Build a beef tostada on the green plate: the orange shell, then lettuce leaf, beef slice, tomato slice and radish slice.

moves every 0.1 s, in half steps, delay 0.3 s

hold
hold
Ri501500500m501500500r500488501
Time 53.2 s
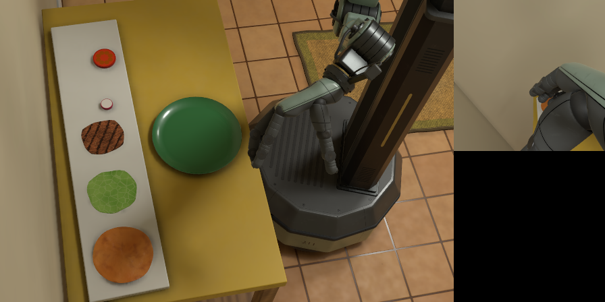C561 R550775397496555416400502507115t519487648i527625649m505626650r484626645e597802509

Ri502500500m502500500r500451492
Ri503500500m502500500r502430465
Rm502500500r503439438
Rr504471444
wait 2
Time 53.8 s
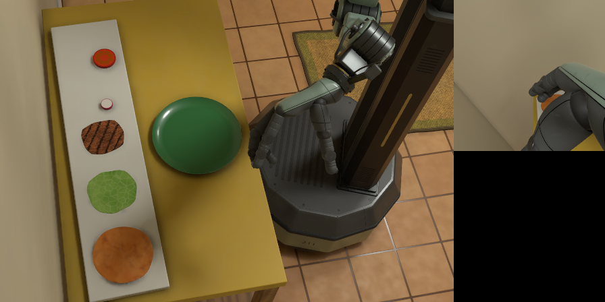C561 R550775397496555416400502507115t519487648i529625649m507626650r483577636e597802509

R497500500
R486504498502502499500r500500499
R472508495503504500500
R455512492504508499500
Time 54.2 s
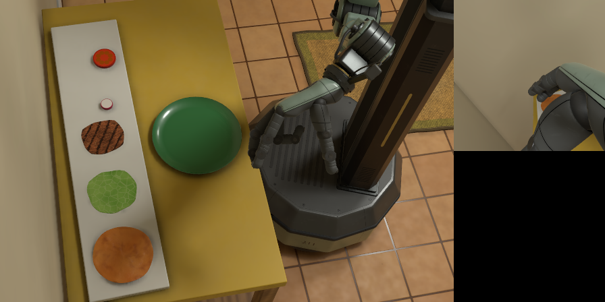C561 R550775397496555416400502507115t519487647i530625649m508626650r487548581e597802509

R439516489506512498500
R421520485510516498500
R410522483513520498500
R407522482516524499500
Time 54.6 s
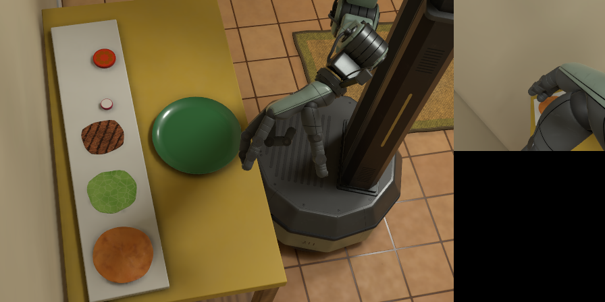C561 R542777396492557418401503511115t519487647i530625649m508626650r487548580e594801505

R409524481518526497500
R409522481519528496500
R409522481518530497500
R410522480518528497500
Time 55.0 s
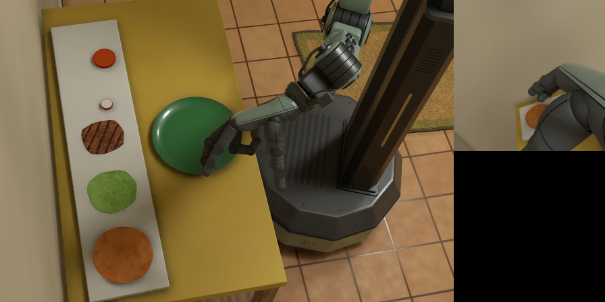C561 R525782392483564425403503524115t519487647i530625649m508626650r487548580e588797497

R409522481518526497500
R414520482516524499500
R418520484513520498500
R426518486512516499500
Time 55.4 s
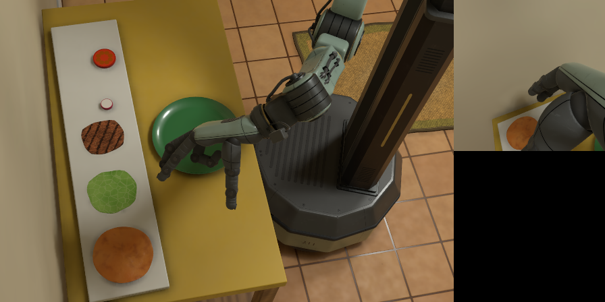C561 R501788388470575441411500546115t519487647i530625649m508626650r487548580e577784480

R433516488509514499500
R449514489504510499500
R464510494503506500500
R481504497
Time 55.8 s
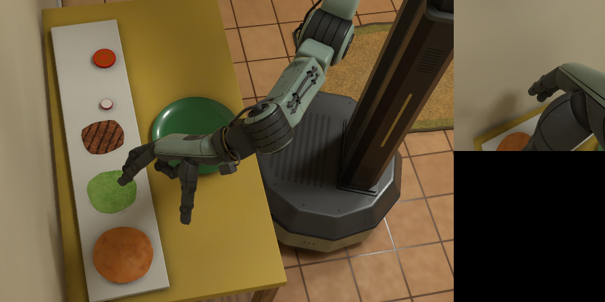C561 R485792385464581453418497557115t519487647i530625649m508626650r487548580e570775472

hold
R500500500
hold
hold
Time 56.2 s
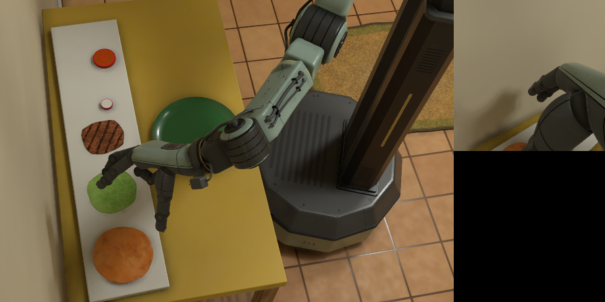C561 R476795384462582457421496561115t519487647i530625649m508626650r487548580e564767467

R500504500
R500514500e502512499
R501526502e500528497
R500536500e502538499
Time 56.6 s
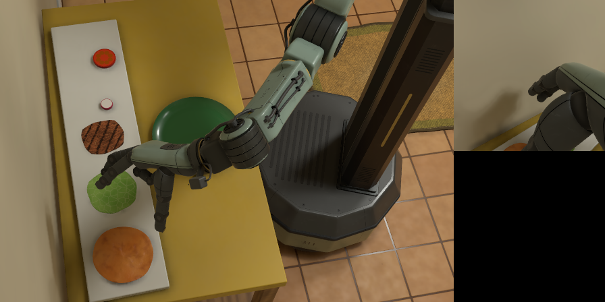C561 R476795384462582457421495561115t519487647i530625649m508626650r487548580e564767467

R500546500e502540499
R500548500e502540499
R500542500e502540499
R500536500e500540497
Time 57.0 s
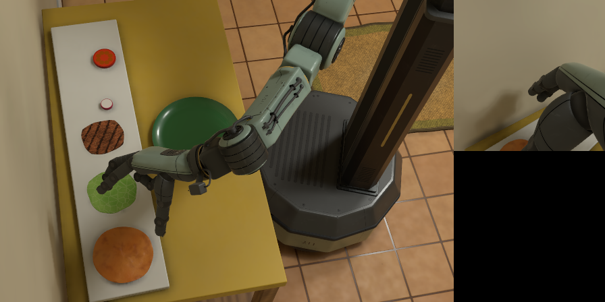C561 R476803384462582457421495561115t519487647i530625649m508626650r487548580e565775467

R501540502e502540499
R501540502e502538499
R500536500e502536499
R500534500e500536497
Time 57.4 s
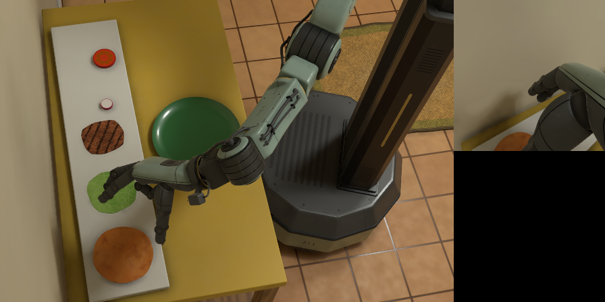C561 R476813384462582457421495561115t519487647i530625649m508626650r487548580e565784467

R500536500e499538498
R500540500e500540500
R500540500e500540500
R501538502e500540500
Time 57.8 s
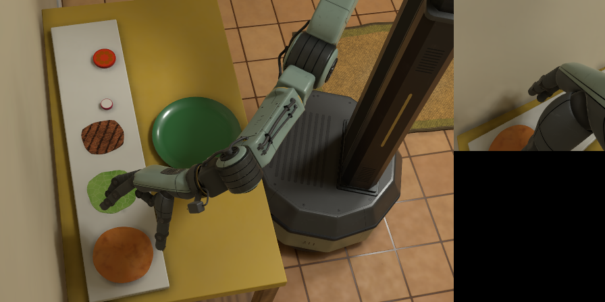C561 R476820384462582457421495561115t519487647i530625649m508626650r487548580e565790467

R501536502e500538500
R500530500e500536497
R500520500e499530496
Re500516497
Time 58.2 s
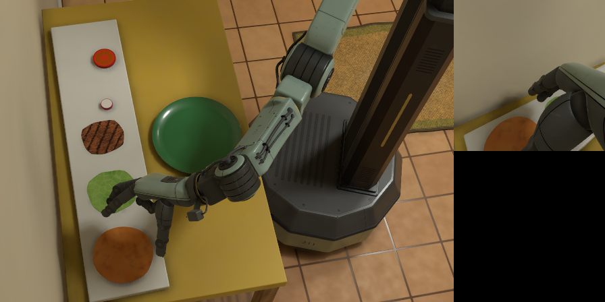C561 R476829384462582457421495561115t519487647i530625649m508626650r487548580e565799467

hold
hold
hold
R500504500
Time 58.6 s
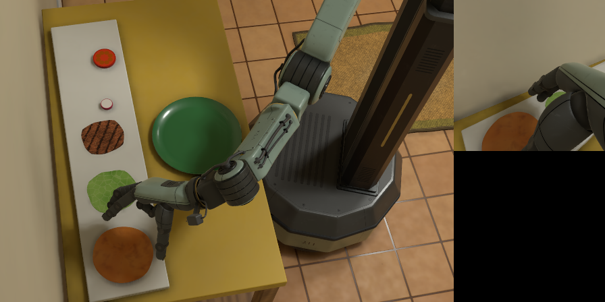C561 R476832384462582457421495561115t519487647i530625649m508626650r487548580e564805467

R497510492
R496518483
R495528472
R493538466
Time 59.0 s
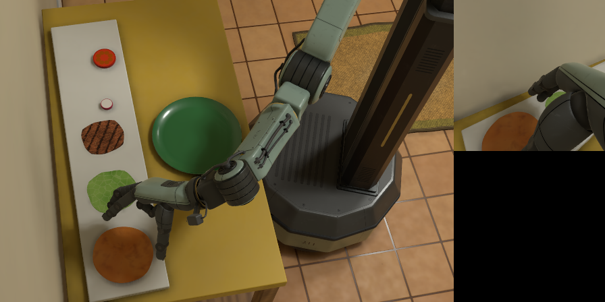C561 R476833384462582457421495561115t519487647i530625649m508626650r487548580e564805467

R488542469501500502500
R484540477
R484530491
R486518505
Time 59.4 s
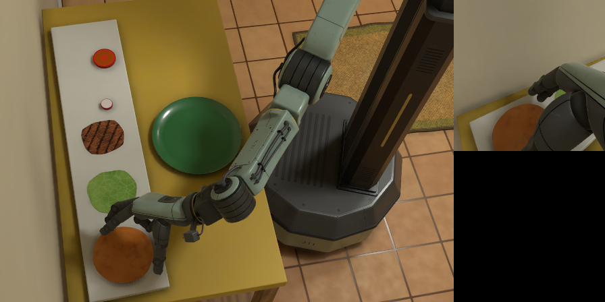C561 R474841376462582458421495561115t519487647i530625649m508626650r487548580e562796461

R492510506
hold
hold
hold
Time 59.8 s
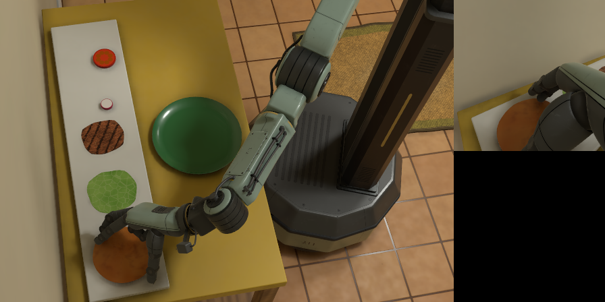C561 R472846376461582458421495561115t519487647i530625649m508626650r487548580e560791459

R498502504
R493502507
R493504507499502498500
R493506505
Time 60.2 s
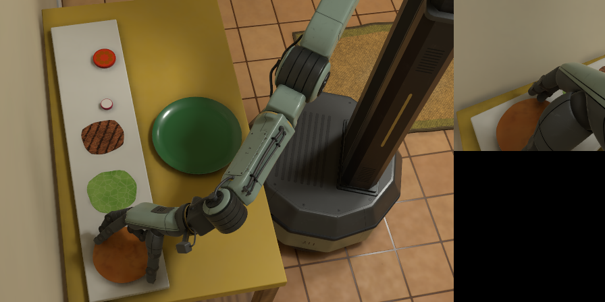C561 R472846376461582457421495561115t519487647i530625649m508626650r487548580e560791459

R493508505
R492508506
R492508506
R493506505
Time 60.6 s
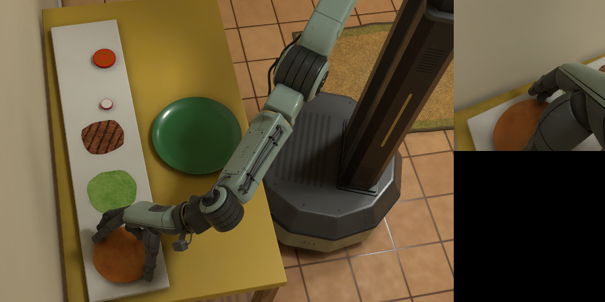C561 R470847377462582457421495562115t519487647i530625649m508626650r487548580e559791460

R493506505
R493510505
R493510505
R500500500
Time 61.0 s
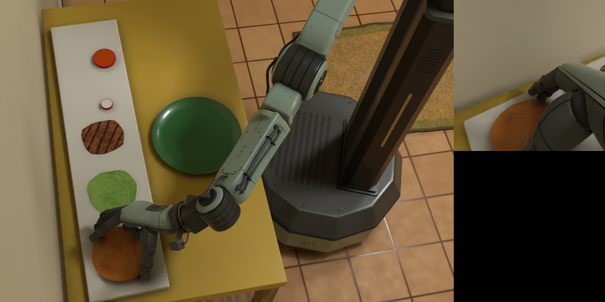C561 R468849378462582457422495562115t520487647i530625649m509626650r487548580e558790460

R502500499
hold
Rm499500500
hold
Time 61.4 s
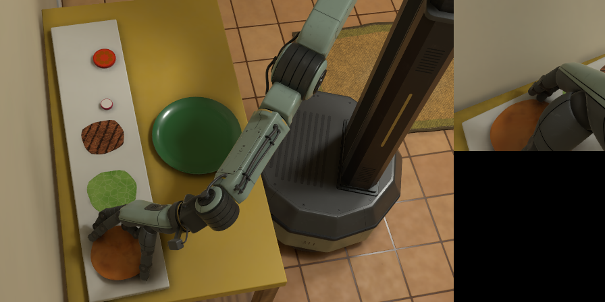C561 R468849378461582458422495562115t520486647i530625649m509626650r487548580e558790460

hold
R500504500m498499500
Rt500503501i500496501m499497500
Rt500501500i500492500m499494500
Ri500490500m499491500
Ri500490500m499488501
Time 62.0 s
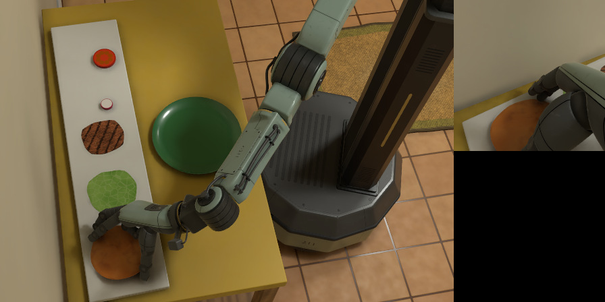C561 R468849378461582458422495562115t520486647i530625649m509627649r487548580e558790460

Ri500495500m499486501
Ri500494500m500498501
Rt499509503i500499500m499497501r500500499
Rt499513504i500498501m499496501r500500497
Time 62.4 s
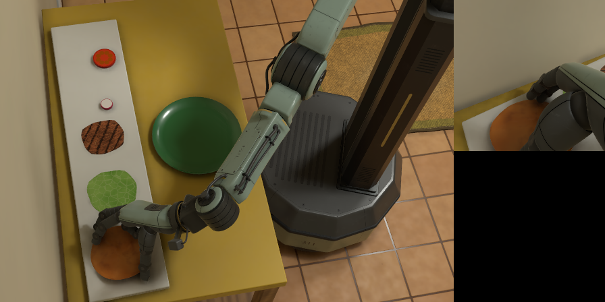C561 R468849378461582458422495562114t520485646i530613650m509622649r487548580e558790460

Rt499513504i500498501m499493501r500500496
Rt500510503
R498502501t500508502m499491501r500500496
R498500501t499507502
R500498500m499490501r500500497
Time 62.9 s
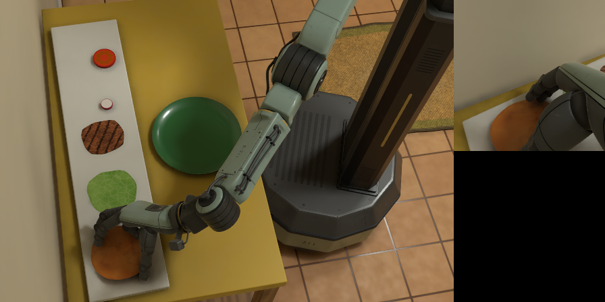C561 R468849378461582458422495562107t520490648i530608651m509624649r487548577e558790460

R500494500r500501497
R500490500
R500484500r500501497
R500482500
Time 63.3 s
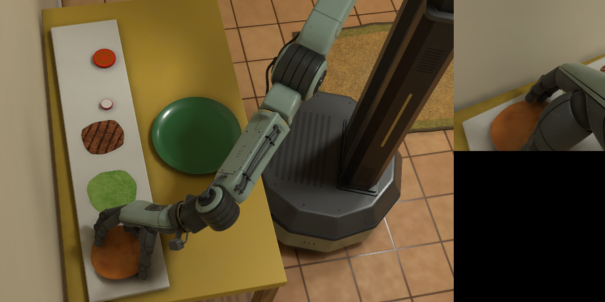C561 R468849378461582458422495562106t520490648i530608651m508623650r487548573e558791460

R500476500r500501497
R500472500
R501482502
R500494500m501492501r499502499
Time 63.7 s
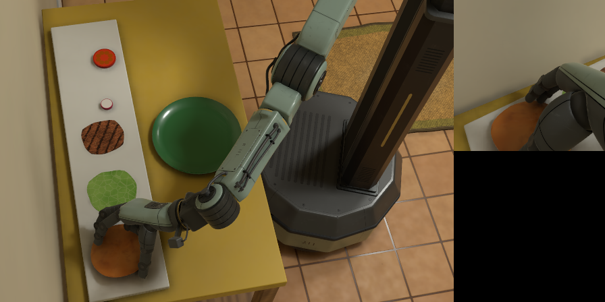C561 R468846378462582457422495562105t520491649i530608651m508622650r487550570e558792461

R500498500
hold
hold
R506500513
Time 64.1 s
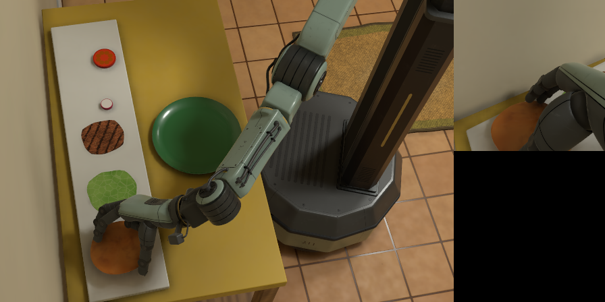C561 R468842378462582457422496562105t520491649i530608651m508622650r487551568e559793461

R514498527
R521500541
R524498549
R530498557502500499500
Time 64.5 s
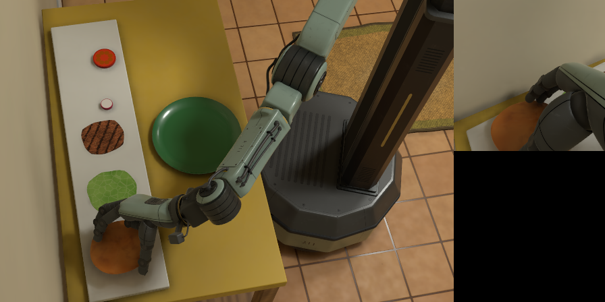C561 R469842379462582457421495562105t520491649i530608651m509622650r486552567e559795462

R533498565
R538500571
R541500579502502499500
R545500586
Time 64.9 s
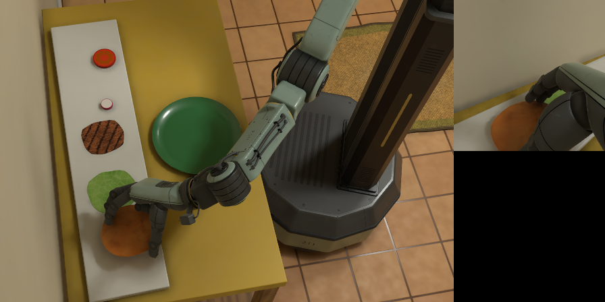C561 R474841390462582458421496562105t520491649i530608651m509622650r486552567e565810472

R546500587
R546500587502502499500
R545500588t498506501m500491500
R545502588502502499500
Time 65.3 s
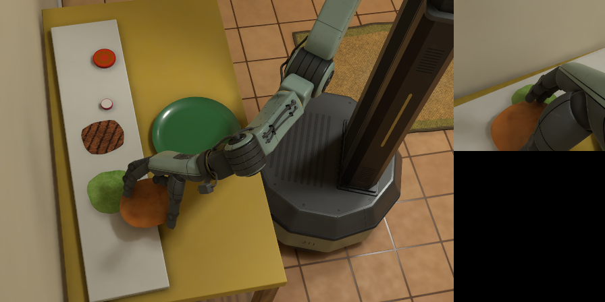C561 R483841407462583458422496562105t520491649i530608651m509622650r486552567e572824485

R547502589503502498500
R546504587
R544508587503502500500
R543514582
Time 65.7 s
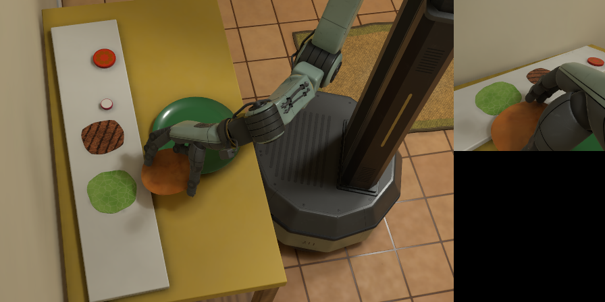C561 R495841429463583459422496563105t519491648i530608651m509622650r486552567e582836504

R537520570502502499500t500507502i500499500
R528526554
R516526533
R507522517
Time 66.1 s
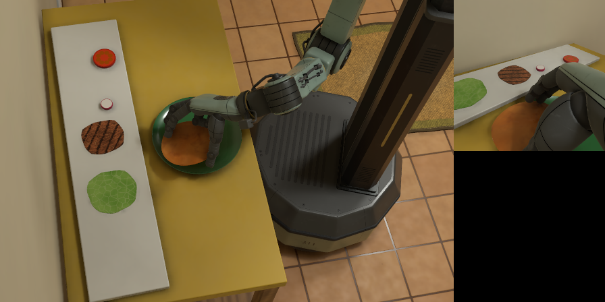C561 R504842445462583460423495563105t519491648i530608651m509622650r486552567e589841516

R502512506
hold
hold
hold
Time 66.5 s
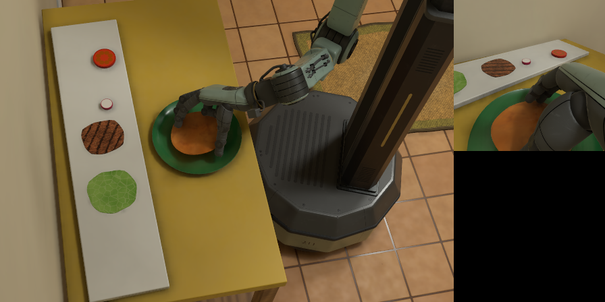C561 R508847454462584460423496564105t519490648i530607651m509622650r486552567e595843525

R500502500
R498508501
R498510501
R500510500
R500510500t501508502i500499500
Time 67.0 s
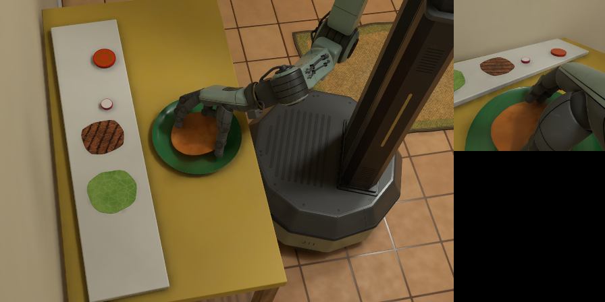C561 R508848454462584461423495564105t519490648i530607651m509622650r486552567e595843525

R500500500t501503500m499499500r500499501
Rr500499502
Rt500502500i500499500m499498500
Rt499503500i500497500m499497500
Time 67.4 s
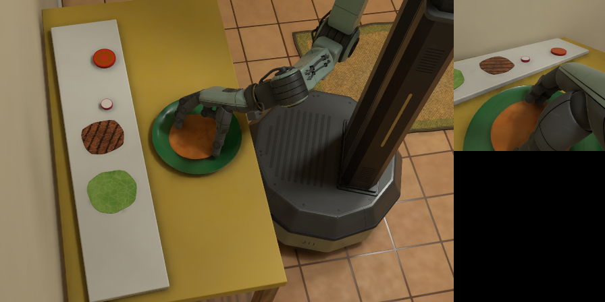C561 R508849454462584461423495564094t520498650i530606651m510615650r486552567e595843526

Rr500500499
Rt500503500m499497500
Rt500502500
R500500500t500499499i500504500m500500501r500500501
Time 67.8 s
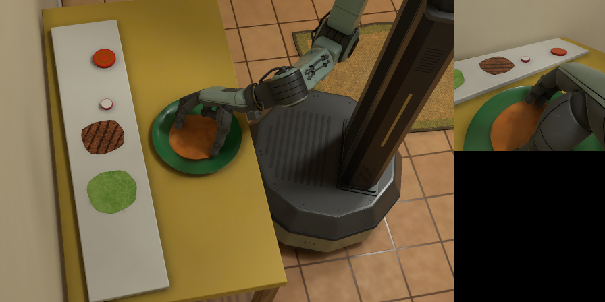C561 R508849454462584461423495564088t520501651i530604651m509613650r486551569e595843526

Rt500491499i500510501m500507501r501499506
Rt500485497i501519499m500512500r501498509
Rt500486497i500513499m500513499r500499508
Rt500492498i500509498r500499506
Ri500505499m500503500r500499504
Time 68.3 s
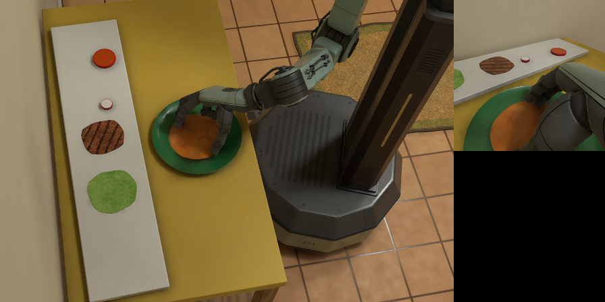C561 R508849454462584461423495564096t520498650i530611651m508616651r487550571e595843526

hold
hold
hold
hold
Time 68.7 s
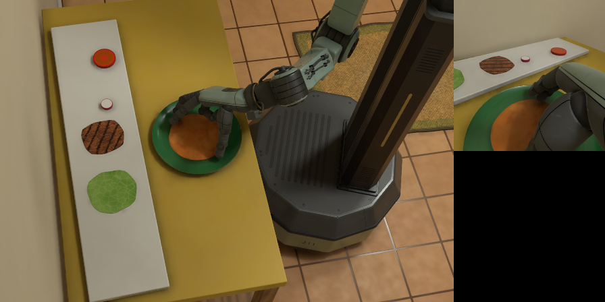C561 R508849454463584461423495564115t520487647i531625649m509626650r487548580e595843526

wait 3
R500498500
R500492500
R500486500
R500476500
R500468500
R500468500
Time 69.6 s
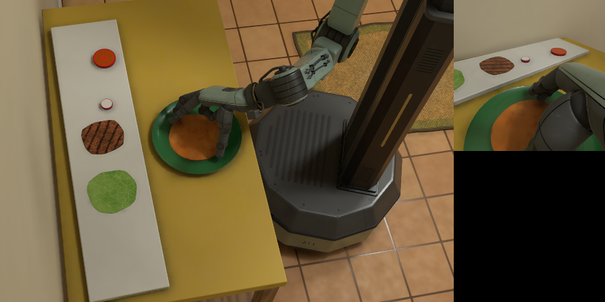C561 R508848454462584461423495564115t520487647i531625649m509626650r487548580e595843525

R500474500
R500484500
hold
R500500500
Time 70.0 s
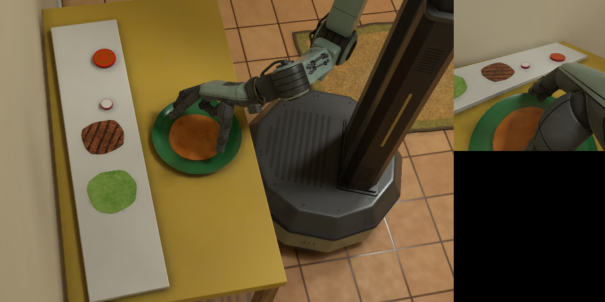C561 R508842454463584461423496564115t520487647i531625649m508626650r487548580e593843523

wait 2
Ri499500500m499495500
Ri496500500m498475495
Ri492500499m498444477
Ri492500499m500436451
Ri493500499m501455448
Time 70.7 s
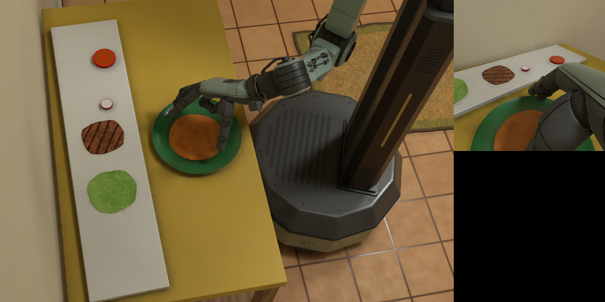C561 R508840454462584461423495564115t520487647i531625649m508625650r487548580e593842522

hold
hold
Rm500499495
hold
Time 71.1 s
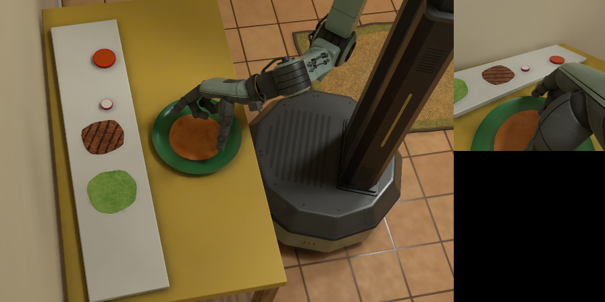C561 R508840454462584461423495564084t520487647i522625648m507556605r487548580e593842522

hold
hold
hold
hold
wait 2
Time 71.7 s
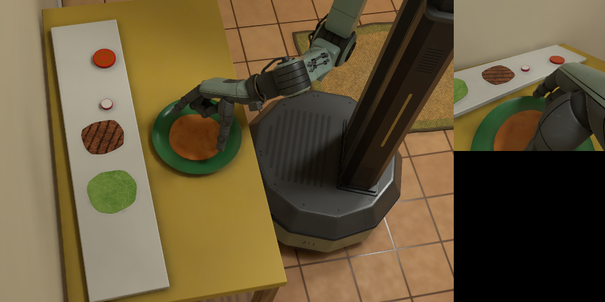C561 R508840454462584461423495564082t520487647i520625648m507552590r487548580e593842522

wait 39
R489498495t500507501i500491502
R478498489t500511501i500488502
R465498481t500513501i500486501
R452496473502500499500t500511500i500488500
R434496465500500497500t500511500i500489500
R423494459499500496500t500510499i500490495
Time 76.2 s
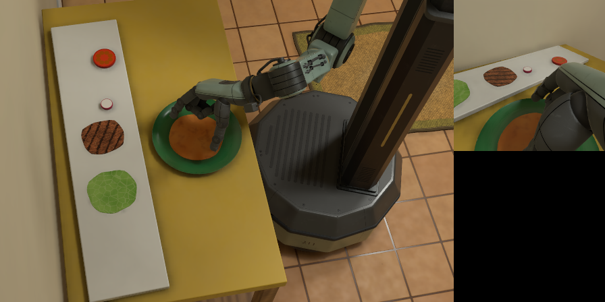C561 R504840452463584461423495564069t520496649i520615650m507552590r487548580e591842520

R417496455501500494500t500510495i500489490
R420496456t500511487i501490484
R434498465500500497500t502511482i502493487
R447498473t501506487
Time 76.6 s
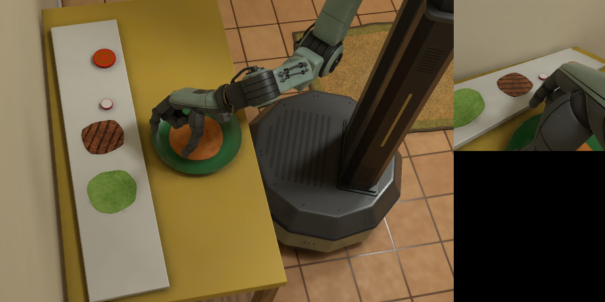C561 R489839444465585461423497564048t520509648i520600647m507552590r487548580e582838510

R460498477499500498500t501504492i501498496
R462498480
R450502474500500497500
R437506466
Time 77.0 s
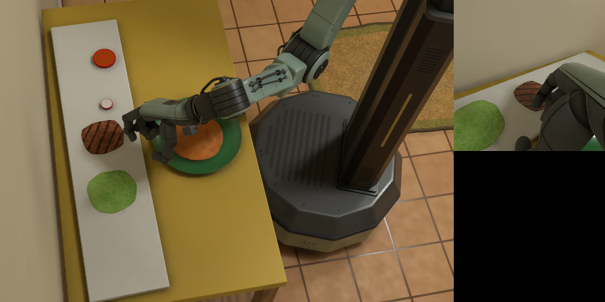C561 R476839437467587462423499564031t522522631i522590632m507552590r487548580e571832501

R436510464500500497500
R444516469
R461516479
R478516489
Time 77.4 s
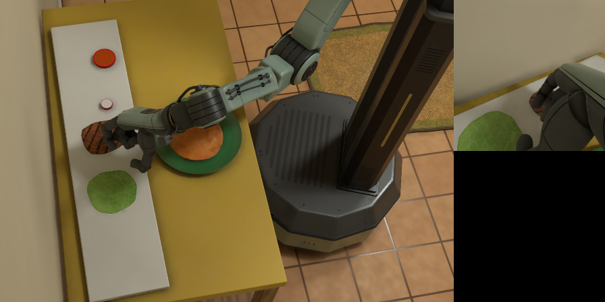C561 R462841429470588463423501564028t522523629i522589630m507552590r487548580e560823493

R490512497
hold
hold
hold
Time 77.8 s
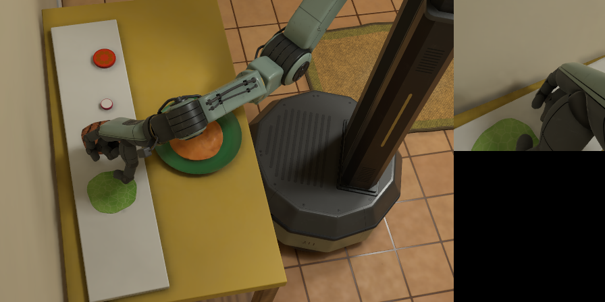C561 R456844426470588463423501564028t522523629i522589630m507552590r487548580e557820490

R494512492
R487526485
R486536483
R487540485
R491532491
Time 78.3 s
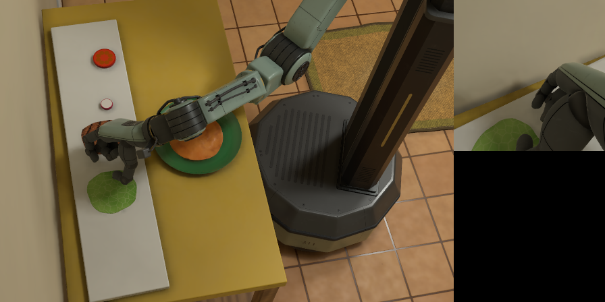C561 R455846425470588462423501564028t522523629i522589630m507552590r487548580e556819490

R498520497t500501500i500498500
R500510500t500504500i500495500
hold
R500504500t500505500i500495500
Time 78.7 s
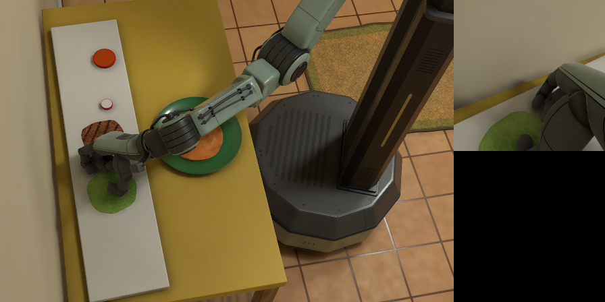C561 R453854422470588463423501564028t522523629i522589630m507552590r487548580e555818488

Rt500504500i501495500
R500504503i501495500
R500504503t500503500i501495500
Rt499503500i500495500
